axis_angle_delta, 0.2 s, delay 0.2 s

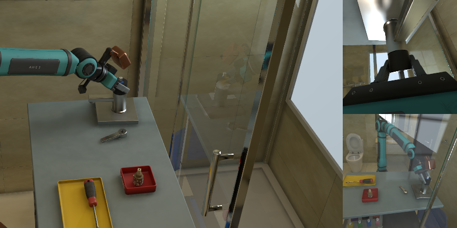R 607 423 972, 60 46 -65, -61 79 0, 51. Base. Camera 644 -1308 2104, 7 81 -58, 99 -2 11

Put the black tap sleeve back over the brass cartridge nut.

position: 0.0 0.0 -0.9; gripper: 4.1
base: 0.0 0.0 0.0
